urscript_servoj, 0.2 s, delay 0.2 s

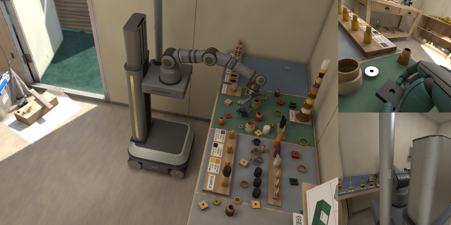R joints 6 66 -4 45 -37 89 162, 561 -207 31, 22 -42 -88, -89 -46 0, 21, tips 13 16 90, 14 62 91, 5 36 57. Torso joints 461. Base. Camera 447 -1571 1318, -17 69 -70, 97 25 1
servoj([0.0985, 1.1596, -0.0677, 0.7903, -0.6496, 1.5593, 2.8289])
rq_move(189)
set_thumb([0.013, 0.016, 0.090])
set_index([0.014, 0.062, 0.091])
set_middle([0.005, 0.036, 0.057])
set_torso([0.461])
set_base([0.000, 0.000, 0.0000])

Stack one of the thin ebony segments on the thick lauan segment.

servoj([-0.0572, 0.7487, -0.0287, 1.2462, -0.7097, 1.4886, 2.8384])
rq_move(237)
set_thumb([0.014, 0.021, 0.090])
set_index([0.015, 0.057, 0.091])
set_middle([0.005, 0.037, 0.055])
